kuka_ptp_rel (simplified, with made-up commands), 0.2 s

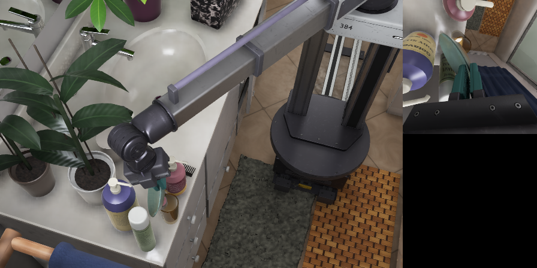R joints 30 230 230 12 -101 126, 779 -387 218, -6 27 -96, -41 87 27, 6. Torso joints 704. Base. Camera 1242 -103 1257, -51 -19 -84, -31 95 -2

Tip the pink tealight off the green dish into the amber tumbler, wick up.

PTP_REL {A1 -2.20, A2 -21.3, A3 -21.3, A4 0.38, A5 0.48, A6 2.19}
GRIP(0.0)
